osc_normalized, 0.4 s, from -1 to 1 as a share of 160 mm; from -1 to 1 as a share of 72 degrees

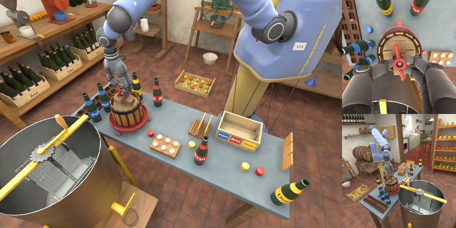R 218 -1071 263, 0 1 -100, 62 78 1, 24, tips 0 -24 177, 15 22 178, -15 22 179. Base. Camera 919 -941 824, -65 12 -75, 18 98 1

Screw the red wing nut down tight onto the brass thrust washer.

[0.000, 0.001, -0.002, 0.001, 0.001, -0.128, 0.92, 0.000, 0.093, -0.052, 0.000, -0.054, -0.029, 0.000, -0.060, -0.033, 0.000, 0.000, 0.000]
